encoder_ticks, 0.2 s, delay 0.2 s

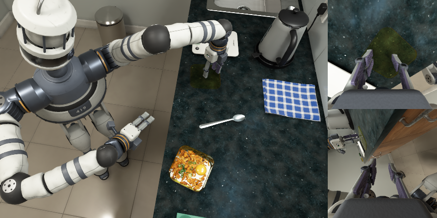R joints 103 16 95 96 -49 -45 53, 303 176 950, -35 81 -46, -3 -51 -86, 32. L joints 151 8 -75 94 43 -71 -88, 258 549 947, 0 0 -100, 0 -100 0, 50. Torso joints 413. Camera 693 -20 1766, -42 30 -86, 58 81 0
3221,2225,3131,3144,1488,1531,2656,32,3771,2141,1191,3118,2538,1239,1049,50,413

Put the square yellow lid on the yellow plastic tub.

3221,2225,3131,3144,1488,1531,2656,32,3764,2140,1204,3131,2546,1257,1047,50,413
